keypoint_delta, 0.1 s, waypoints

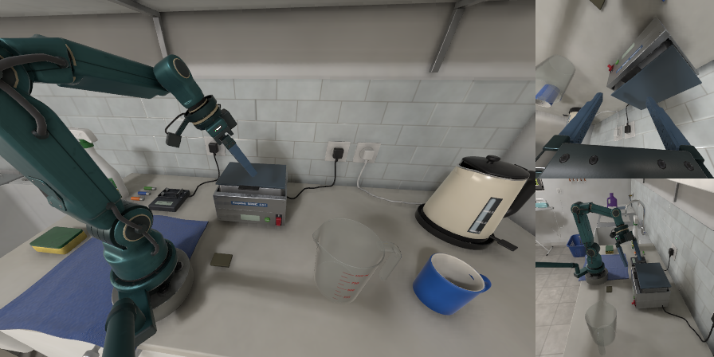R -59 208 413, 44 86 25, -48 -1 88, 80. Camera 429, 0 52 85, 100 0 0

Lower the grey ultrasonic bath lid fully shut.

R498487481500500498500500498
